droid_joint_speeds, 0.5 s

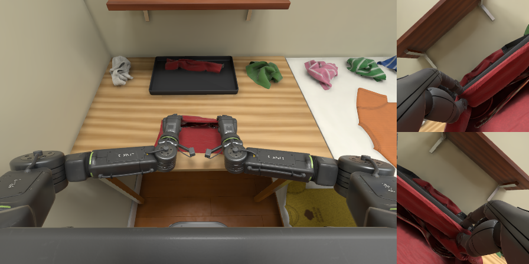R joints 42 39 -88 111 -34 -71 101, 513 -85 888, 62 8 -78, 79 0 62, 0, tips 14 46 99, 18 52 106, 3 40 103, -10 43 102, -24 45 92. L joints 44 36 -90 109 -33 -73 102, 519 76 885, 61 -6 -79, -79 -1 -61, 0, tips 14 -50 98, 21 -53 107, 3 -44 103, -10 -44 102, -23 -46 92. Torso joints 779. Base. Head 0 57. Camera 123 0 1436, 54 0 -84, 0 -100 0

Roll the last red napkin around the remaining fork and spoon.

[0.02, 0.00, 0.01, -0.02, 0.03, 0.03, -0.02, 0.74, -0.003, -0.040, 0.011, 0.000, 0.024, 0.005, -0.001, 0.020, 0.004, 0.000, 0.015, 0.000, 0.000, 0.015, 0.000, -0.04, 0.00, 0.08, -0.01, 0.00, 0.04, -0.05, 0.75, -0.002, 0.039, 0.009, 0.002, -0.022, 0.004, 0.000, -0.014, 0.004, 0.000, -0.011, 0.000, 0.000, -0.009, 0.000, 0.002, 0.000, 0.000, 0.000, 0.00, 0.00]
